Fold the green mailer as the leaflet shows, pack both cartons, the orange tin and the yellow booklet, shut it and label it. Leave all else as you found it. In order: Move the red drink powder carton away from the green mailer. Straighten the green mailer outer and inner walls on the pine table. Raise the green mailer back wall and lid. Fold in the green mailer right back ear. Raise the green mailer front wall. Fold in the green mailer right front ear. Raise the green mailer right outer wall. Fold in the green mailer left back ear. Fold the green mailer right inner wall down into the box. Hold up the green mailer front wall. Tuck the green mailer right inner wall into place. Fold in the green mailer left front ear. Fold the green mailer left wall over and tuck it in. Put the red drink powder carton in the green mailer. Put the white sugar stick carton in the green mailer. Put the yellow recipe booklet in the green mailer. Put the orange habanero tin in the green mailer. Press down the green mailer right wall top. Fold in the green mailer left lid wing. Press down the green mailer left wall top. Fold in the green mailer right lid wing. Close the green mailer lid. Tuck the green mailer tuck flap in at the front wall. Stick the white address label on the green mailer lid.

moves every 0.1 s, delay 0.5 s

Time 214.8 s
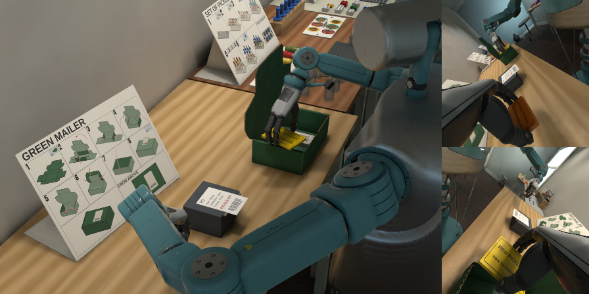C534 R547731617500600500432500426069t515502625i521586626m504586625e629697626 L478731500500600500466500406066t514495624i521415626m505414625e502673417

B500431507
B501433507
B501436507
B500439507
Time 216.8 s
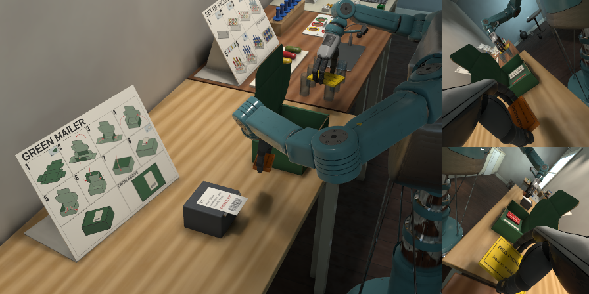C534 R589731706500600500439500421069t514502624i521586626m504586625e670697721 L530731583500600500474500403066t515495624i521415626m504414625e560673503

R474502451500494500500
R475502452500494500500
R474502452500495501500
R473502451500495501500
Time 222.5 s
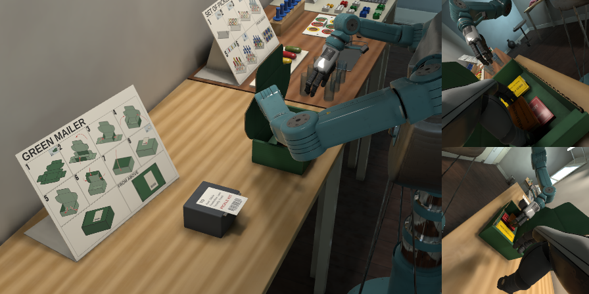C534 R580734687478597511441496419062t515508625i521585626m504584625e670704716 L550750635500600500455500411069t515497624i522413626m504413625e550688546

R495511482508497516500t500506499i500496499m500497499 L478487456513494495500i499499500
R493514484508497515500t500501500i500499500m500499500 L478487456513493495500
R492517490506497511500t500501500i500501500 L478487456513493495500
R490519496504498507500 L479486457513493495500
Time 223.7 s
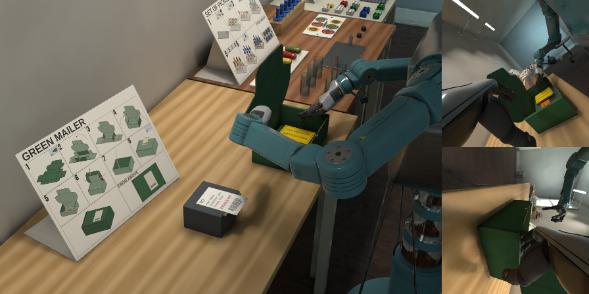C534 R570749672430564530455493411035t515521624i521572626m504572625e680718702 L529719595513587548484549415082t515502624i521405626m504405625e564681501

L487480522515491479500e504527519
L488481521514491481500e505525519
L493488513509494488500e505516512
L498495505e502506504
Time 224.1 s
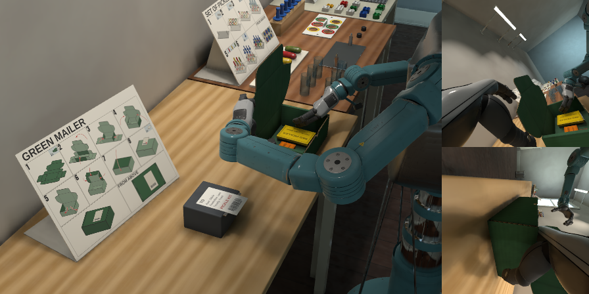C534 R567754673430564530455493411035t515521624i521572626m504572625e678719702 L522709599527568569512568428082t515502624i521405626m504405625e564688505

Le501502500
L500500500500500500500
hold
Rt500503500i500497500m500497500 L501500502t500497500i500502500m500503500
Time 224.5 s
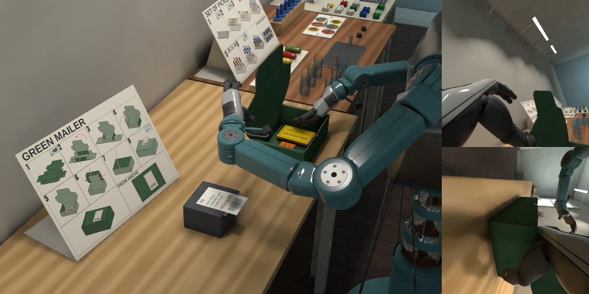C534 R567754673430564530455493411035t515521624i521572626m504572625e678719702 L517700608534541584543573447082t515502624i521405626m504405625e565699513

Rt500505500i500494500m500495500 L505500510500500501500t500495500i500507500m500505500
Rt500505500m500495500 L509501518501500502500t500495500i500509500m500505500e504512511
Rt500505500i500494500m500495500 L511501522501500503500t500495500i500504500m500505500e505516515
Rt500504500i500494500m500495500 L512501523501500503500t500495500i500503500m500505500e505516516
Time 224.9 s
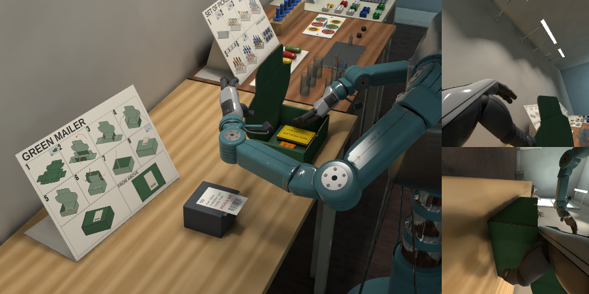C534 R567754673430565530455493411035t515521624i521572626m504572625e678719702 L516698610534537586547573450082t515502624i521405626m504405625e566701514

Rt500504500i500494500m500495500 L512501523501500502500t500497500m500501500e505515516
Rt500504500i500494500m500494500 L512501523502500502500t500488500i500508500m500504500e505514517
Rt500504500i500494500m500494500 L511501523502500503500t500497500i500501500m500501500e503511515
Rt500505500i500494500m500494500 L511500523501500503500t500488500i500507500m500506500e502508513
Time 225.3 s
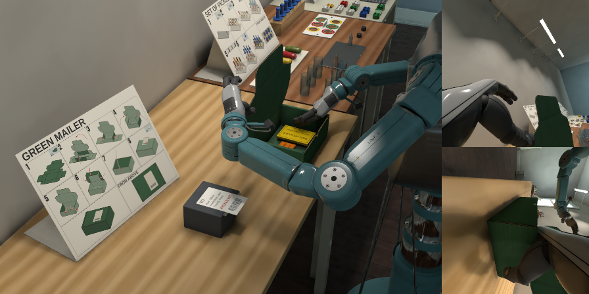C534 R567754673430564530455493411026t515526624i521567626m504567625e678719702 L518699613534537586546574450073t515498624i521411626m504409625e566703516

Rt500505500i500494500m500494500 L512500523501500503500t500504500i500497500m499500500e501506513
Rt500505500i500498500m500499500 L512501521502500503500m500499500
R500503501t501510497i499492497m500496498 L508502513504500507500m500498500
R500506501t502521491i499485493m501493495 L503503504506500511500
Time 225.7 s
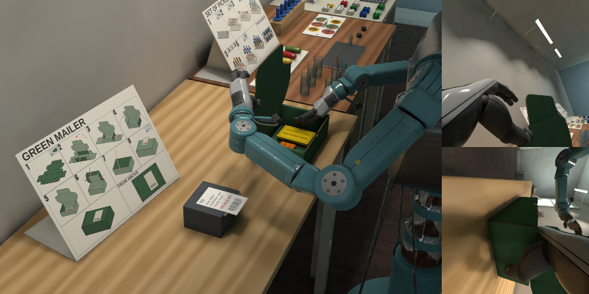C534 R567754673430564530455493411015t515530624i521560626m504561626e678719702 L523699623532537587543576452062t515491624i521416626m504413625e568709523

R500508500t504529486i499480490m501489494 L501504499507501513500
R501510500500500500500t504528487 L501504499507501513500
Ri499481491 L503503499507502514500
R501509501t506529488 L504502498508502515500
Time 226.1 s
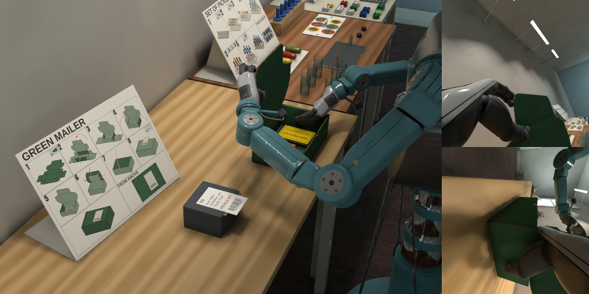C534 R567754673430564530455493411007t515534625i521555626m504556626e678719702 L528699633531536588540579453058t515489625i521416626m504415625e569713529

L503503498508502515500i501500500
L503503499508503515500
L504503499508503515500t499500500e498500510
L504504498508503515500t497501500
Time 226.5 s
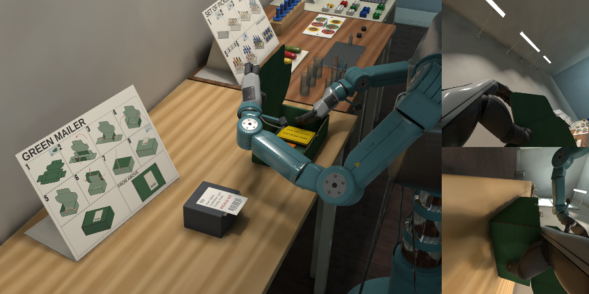C534 R567755673429564530455492411003t513536624i519553625m504555625e678719702 L529700634525533591524589461062t515492624i521414626m504415625e572717535

L504505498508504516500i501502500
L504505499508504516500t494501500
L503507499507504516500i501504500
L503508499507504517500t492503499
